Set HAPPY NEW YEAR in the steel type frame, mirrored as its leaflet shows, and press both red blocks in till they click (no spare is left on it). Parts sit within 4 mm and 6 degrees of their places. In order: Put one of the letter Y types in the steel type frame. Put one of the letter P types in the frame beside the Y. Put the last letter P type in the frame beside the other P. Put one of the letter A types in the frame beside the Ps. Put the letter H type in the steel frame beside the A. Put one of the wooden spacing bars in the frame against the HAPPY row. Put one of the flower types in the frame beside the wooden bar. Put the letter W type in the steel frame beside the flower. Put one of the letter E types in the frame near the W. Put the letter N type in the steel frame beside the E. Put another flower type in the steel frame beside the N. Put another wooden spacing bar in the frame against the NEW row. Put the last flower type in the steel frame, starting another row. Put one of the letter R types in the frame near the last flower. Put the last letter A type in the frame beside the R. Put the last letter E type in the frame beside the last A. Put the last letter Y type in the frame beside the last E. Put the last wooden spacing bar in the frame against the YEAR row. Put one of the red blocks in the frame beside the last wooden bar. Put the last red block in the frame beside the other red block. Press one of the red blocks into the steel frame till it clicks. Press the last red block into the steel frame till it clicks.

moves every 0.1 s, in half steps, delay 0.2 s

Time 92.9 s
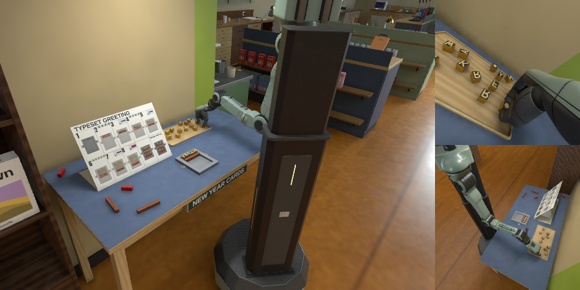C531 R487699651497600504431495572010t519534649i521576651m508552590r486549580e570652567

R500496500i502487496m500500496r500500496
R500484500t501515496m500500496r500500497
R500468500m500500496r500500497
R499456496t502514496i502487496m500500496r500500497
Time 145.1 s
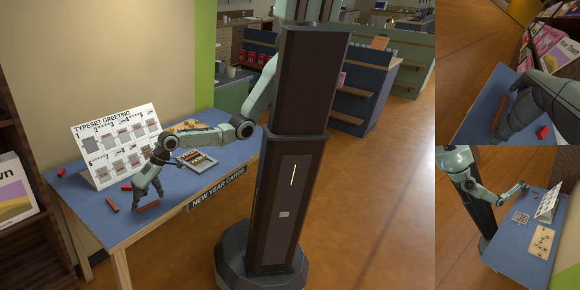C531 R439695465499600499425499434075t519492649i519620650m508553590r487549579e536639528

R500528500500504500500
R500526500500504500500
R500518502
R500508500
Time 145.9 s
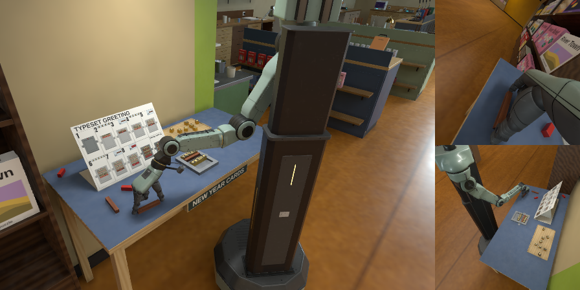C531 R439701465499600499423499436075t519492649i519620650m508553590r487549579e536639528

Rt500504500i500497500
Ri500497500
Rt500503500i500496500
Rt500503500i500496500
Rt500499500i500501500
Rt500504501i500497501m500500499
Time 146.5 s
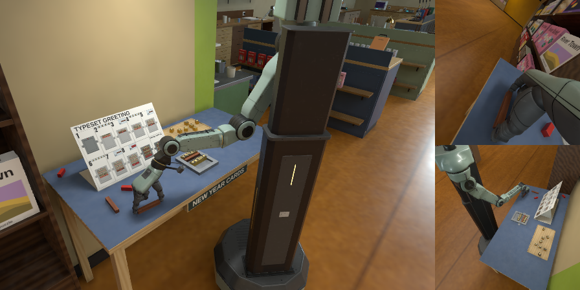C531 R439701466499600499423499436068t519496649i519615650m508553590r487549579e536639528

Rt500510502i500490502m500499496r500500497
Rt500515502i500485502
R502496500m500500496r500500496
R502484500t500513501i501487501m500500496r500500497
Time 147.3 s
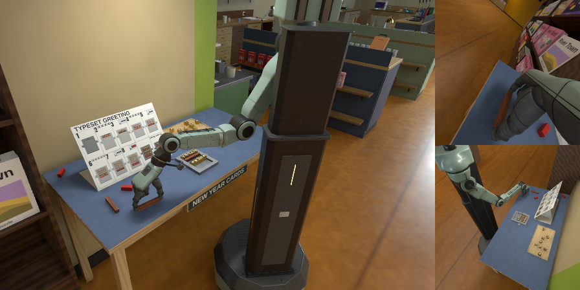C531 R439694466499600499423499436065t519498649i520613650m508552582r487549573e537639528

R534488550m500500496r500501497
R551500577500496498500
R564502598m500501498r500501497
R572502607502496500500
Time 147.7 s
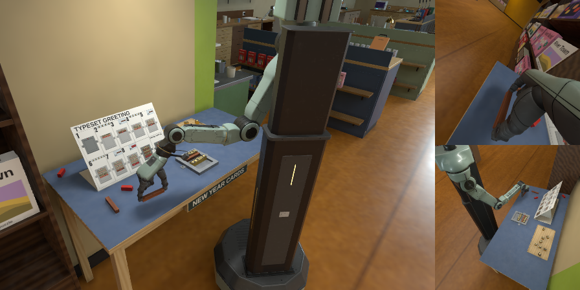C531 R446690477499600499424498435065t519498649i520613650m508552577r487550570e545645535

R575502610502494500500t501513501m500502499r500501498
R573502612501494498500
R573502612501494498500
R573502610501494498500
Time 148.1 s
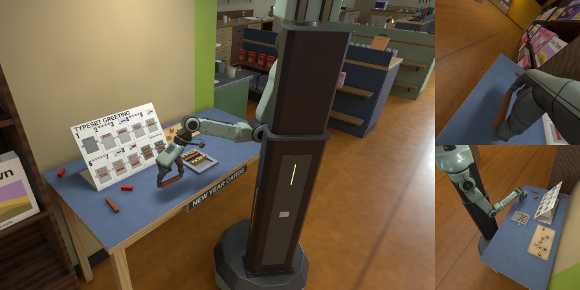C531 R462690501498600499427498432066t520498649i520613650m508554576r487551567e564652547

R573502610501494498500
R573502612
R571502611501496498500
R564502600501494498500
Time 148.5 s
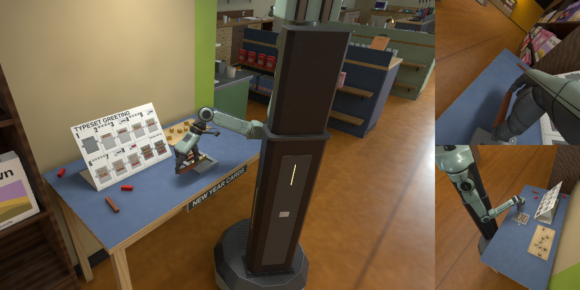C531 R478690525498600498429497429066t520498649i520613650m508554576r487551567e581654552

R554504584
R538512559503498497500
R525518535503498497500
R510514516
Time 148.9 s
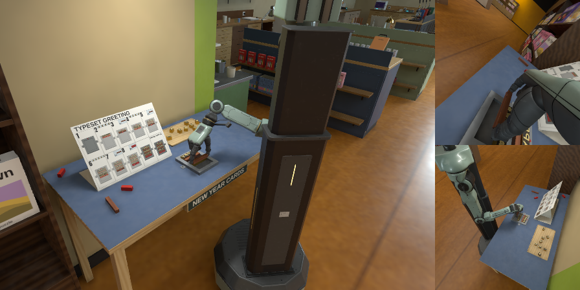C531 R490691544498600498431497427066t520498649i520613650m508554576r487551567e590654551

hold
hold
hold
R500506500503500495500
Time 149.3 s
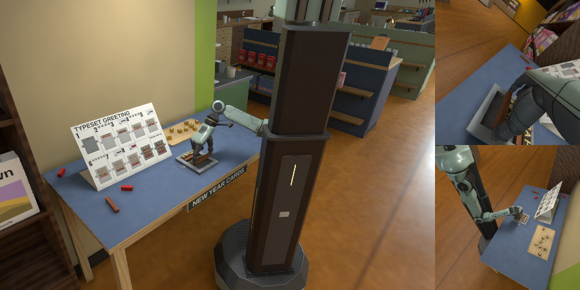C531 R492692546499600499432498427066t520498649i520613650m508554576r487551567e590654550

R498514500506500492500
R496516501507500494500
R498512500503500497500
R500508500
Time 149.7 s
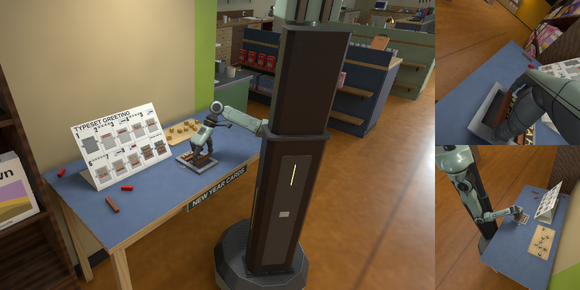C531 R491695546503600503432504427066t520498649i520613650m508554576r487551567e589654551

R500506500
R498504499
R495502497
hold
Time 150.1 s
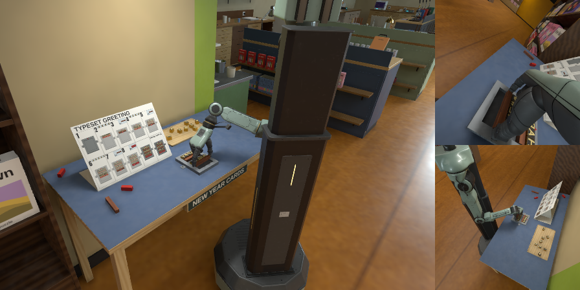C531 R491696546503600503432504427066t520498649i520613650m508554576r487551567e589654551

R498500499
R498500500499500502500
R499500502495500505500
R499502504495500505500
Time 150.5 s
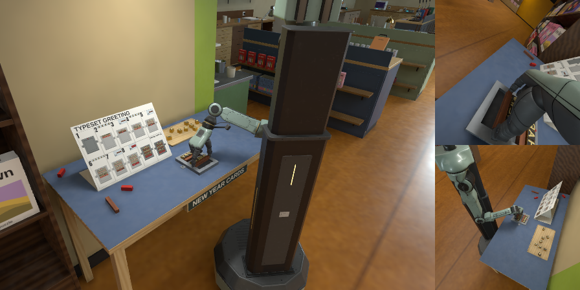C531 R491697546503600503432504427066t520498649i520613650m508554576r487551567e588654551

R497502505495500503500
R494502508
R490500510
R487500513
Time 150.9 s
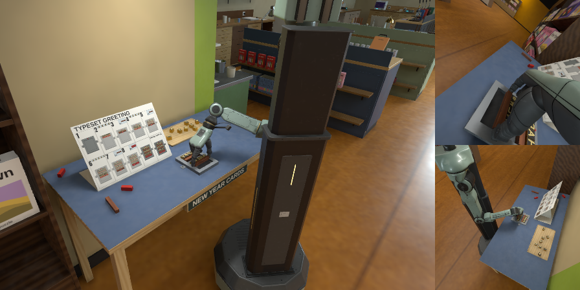C531 R490697547500600499432499427066t520498649i520613650m508554576r487551567e589654551

R483500516
R484500518
R484500518
R487500513
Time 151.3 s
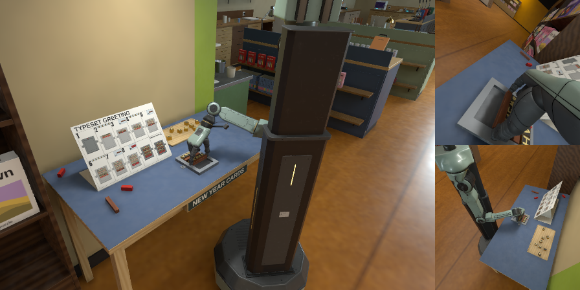C531 R487697550500600499432499427066t520498649i520613650m508554576r487551567e585654552

R492500508
hold
R500500500
hold
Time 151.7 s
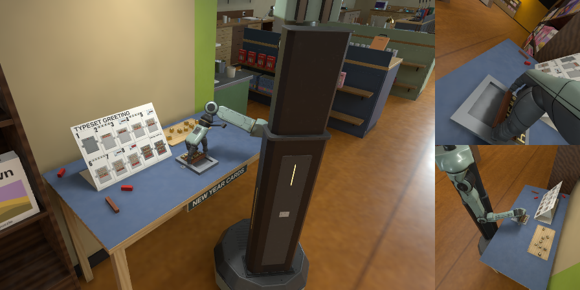C531 R485697552500600499432499427066t521498649i520613651m508554576r487551567e582654553

R502500500
hold
hold
R502502500t499510501i500491501
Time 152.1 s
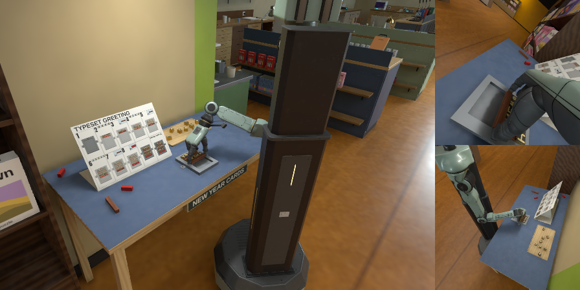C531 R485697552500600499432499427066t520498649i520613650m508554576r487551567e583654553

Rt500503501i500497501
Rt500499500i501500500
Ri501500500
Rt500499500i500501500
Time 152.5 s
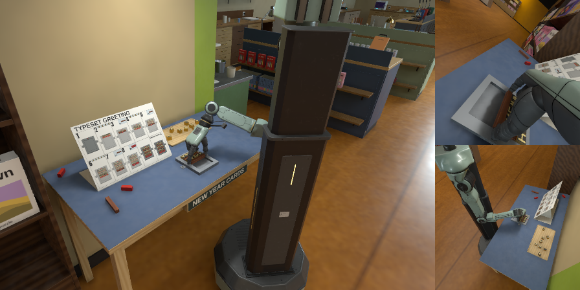C531 R485697552500600499432499427068t520497649i520615650m508554576r487551567e583654552

hold
R500492500t500497500i499502500
R500482500t501497500
R500478500t500498500i500502500m500499504r500499504
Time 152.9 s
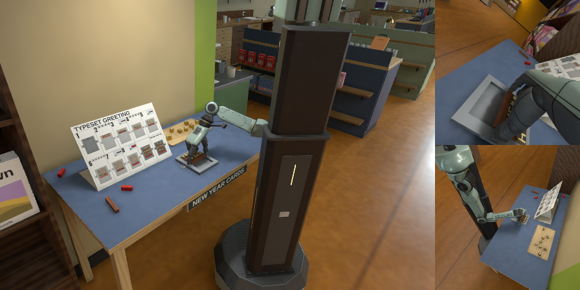C531 R485697552500600499432499427071t520495649i520616650m508554576r487551567e583654552

R500478500i500502500m500498508r500497507
Rm500498509r500497508
Rt500499500m500499508r500499507
R500500500m500500506r500500505
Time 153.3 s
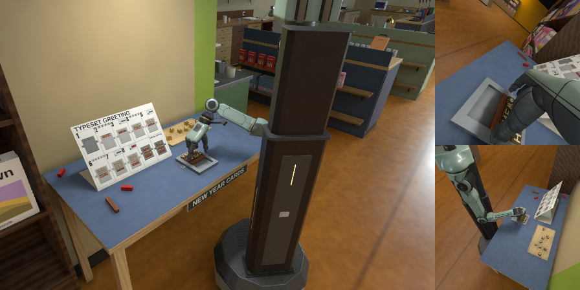C531 R485693552500600499432499427073t520493649i520619650m508552583r487548574e582654553

Rr500500504
R500498502i500499500
R499498513500508500500t500504500i500496500
R497500530500516500500t500507500i500493500
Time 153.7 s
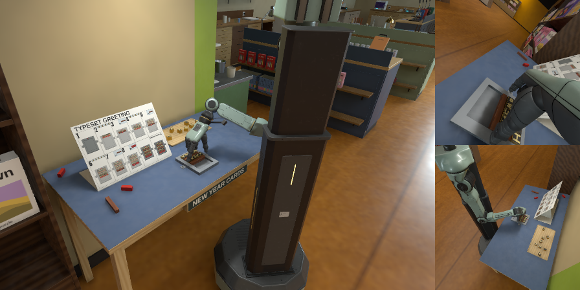C531 R485692552500600499432499427074t520492649i520619650m508552589r487548579e582654553

R497500558500530502500t500510499i500491499
R495498585500544502500t500509499i500490499
R496498606500554500500t500509500i500490500
R495498620502560500500t500509500i500490500
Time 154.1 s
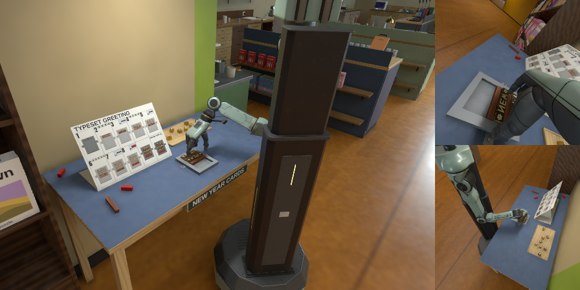C531 R484692564499600499417498444058t520503649i520608650m508552589r487548580e584654552

R492498625502564501500t500510500i500490500
R492498625502564501500t500510500i500489500
R494498625502564501500t500510500i500489500
R494496625504564501500t499510500i500489500
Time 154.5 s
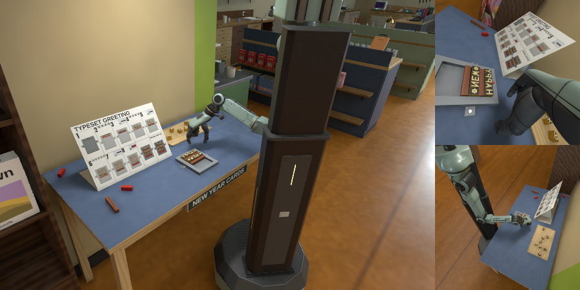C531 R483692591498600499401498488040t520515649i520595650m508552589r487548580e582654553

R494498625504564499500t500510500i500496500
R492498625504566501500t500510500i500496500
R492496625504566501500t500499500i500499500
R492496625504564501500t500502499i501492499m500500499r500501499
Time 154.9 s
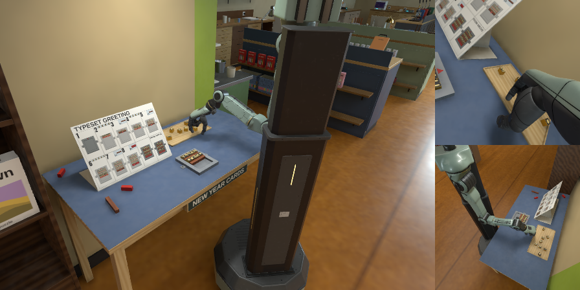C531 R481691619498600500407498537023t520527649i520586650m508552589r487548580e577654558

R491496623504564501500t500501500i500498500m500500501r500501500
R491496621504564499500t500503500
R491496613504558499500t500508499i500496499m500500499r500500499
R493500596504550501500t500502500i500499500m499500500r500499500
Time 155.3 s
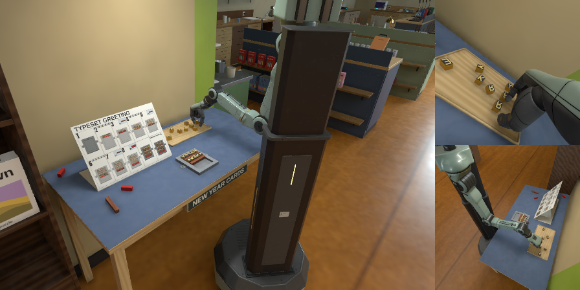C531 R480691646498600502435498576020t520528649i520582650m508552589r487549579e566651569

R495508569504536501500t500503500i500497500
R497516540504522499500t500506499i501494499m500500498r500500498
R498512519t500499500i500501500m500501501r500500501
Rr500500501
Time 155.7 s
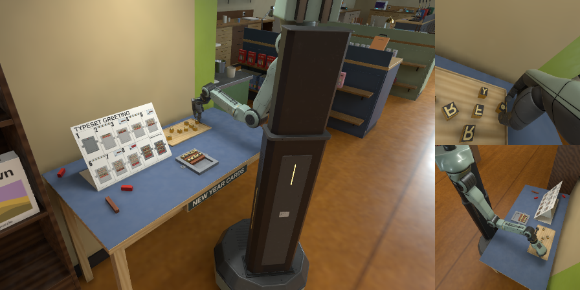C531 R479693662499600503459497591012t520534648i521579649m508552588r487548579e558648576

Ri499505501m500500502
hold
R500502500
R500514500t500499500
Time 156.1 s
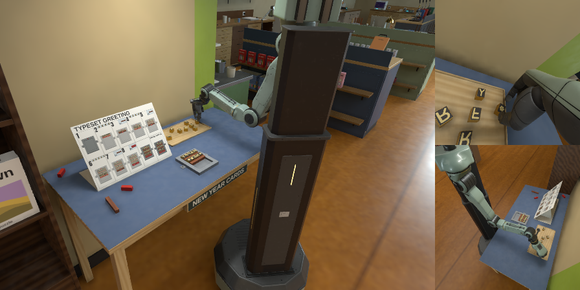C531 R478693663499600504460496592017t520531648i520582650m508552590r487548580e558648577

R498524500500498502500
R499524502
R500518502
R502508500
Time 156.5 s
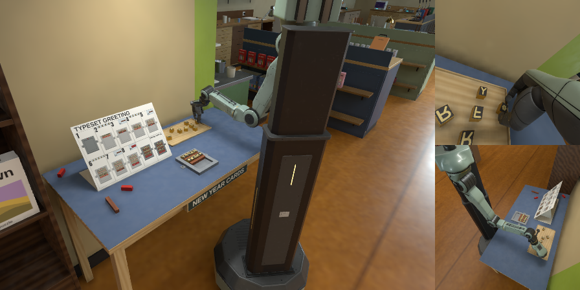C531 R478697663498600504459496591017t519530648i520582650m508552590r487548580e558648576

R501504498
hold
R500500500
Rt500501500i500499500
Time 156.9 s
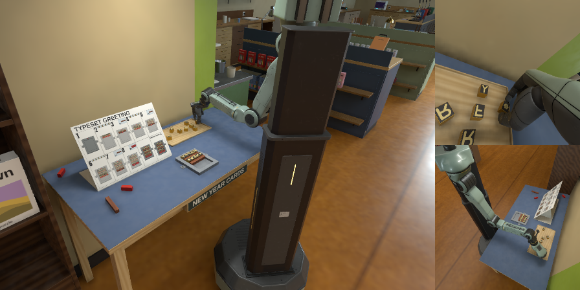C531 R478698663498600504459495591017t519530648i520582650m508552590r487548580e559648576

Rt500504500i500496500
R501500498
Rt500504500i500496500
Rt500503500i501496500
Rt500503500i501495500
Rt500500501i500501500
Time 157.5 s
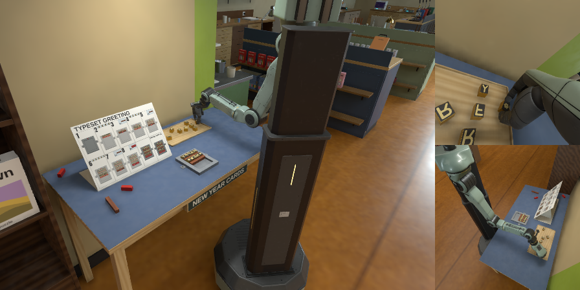C531 R478698663498600504459495591011t520535648i520578650m508552590r487548580e559648576

Rt500504499i500495499m500500499r500500499
R500500500t501509497i501490497m500500496r500500497
Rt501513496i502486496r500500496
R500496500m500500496
R500482500t501513496i502487496m500500496r500500497
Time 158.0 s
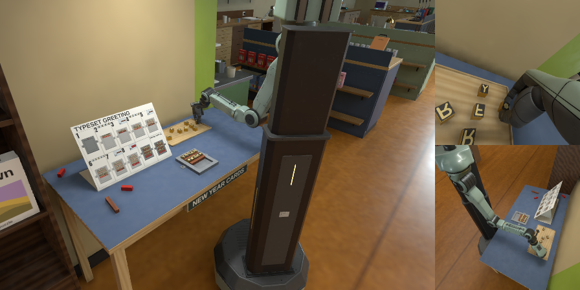C531 R478698663498600504459495591009t520536648i521576650m508552587r487548578e559648576

R500468498m500500496r500500497
R501458494t501513497m500500496r500500497
R501456485m500500496r500501497
R502472463500496498500m500500496r500501497
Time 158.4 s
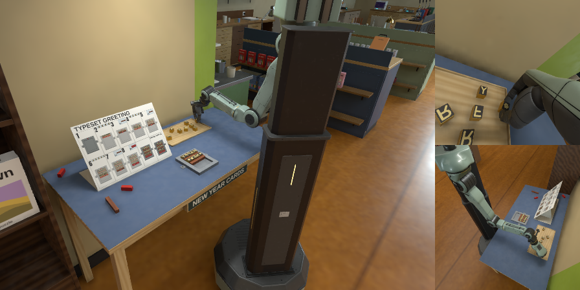C531 R478694662498600504459495591008t520536648i521575650m508552582r487548574e559648576

R505490433500494498500
R507500404500492500500m500501497r500501497
R508500383500490500500
R510500373500488500500
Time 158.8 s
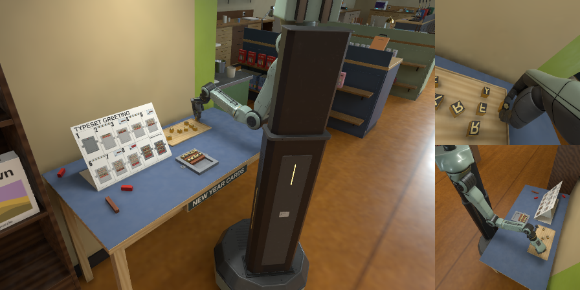C531 R479689652498600505456495590008t519536648i521575650m508553578r487549570e564651568

R509500369498488500500m500501499r500502499
R507502369498488499500
R507502369498488499500
R508502367498488500500
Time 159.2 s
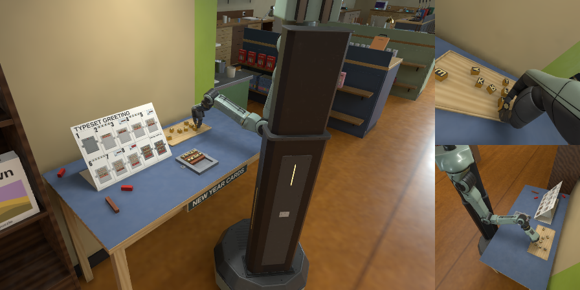C531 R481689623498600505449494586009t519536648i521575650m508554576r487551568e577654556

R509502369498490500500
R508500373496490499500
R507502377496488499500
R506502384498488499500
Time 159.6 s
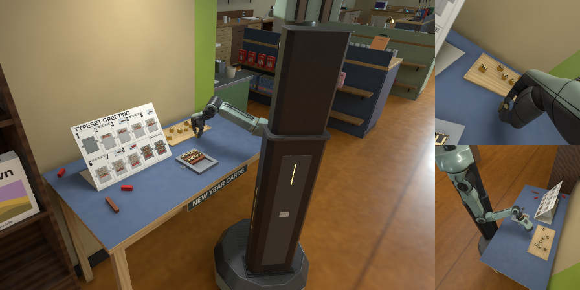C531 R483689594497600505442494581009t519536648i521575650m508554576r487552568e588654551

R506500386498490499500
R506502386496490499500
R506502384496490501500
R506500386498490500500
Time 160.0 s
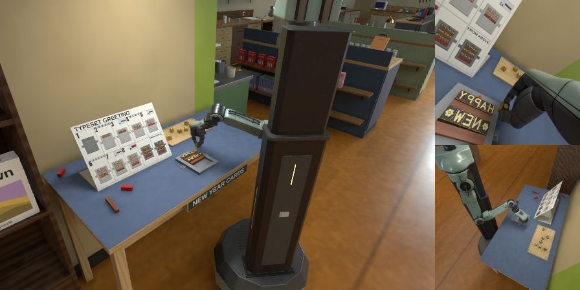C531 R485689568497600505436494576009t519536648i521575650m508554576r487552568e592654553

R506500394498490499500
R504504409498492499500t503514496
R502512436498494499500
R501516461
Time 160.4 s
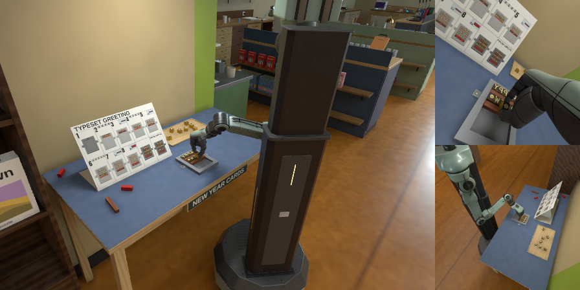C531 R486689544496600505431494572009t519536648i521575650m508554576r487552568e589654555

R500510484496498499500
hold
hold
R500506500500498500500
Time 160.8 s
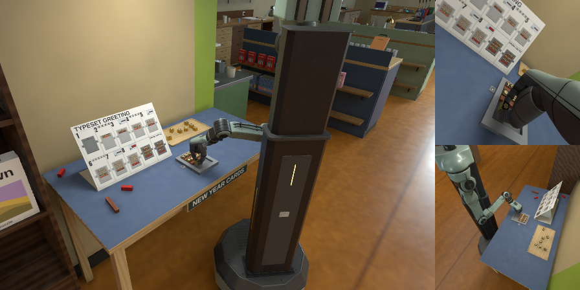C531 R487692537497600504429495570009t520536648i521575650m508554576r487552568e588654554

R500514500500496500500
R502522500
R502524500498496500500
R502518500
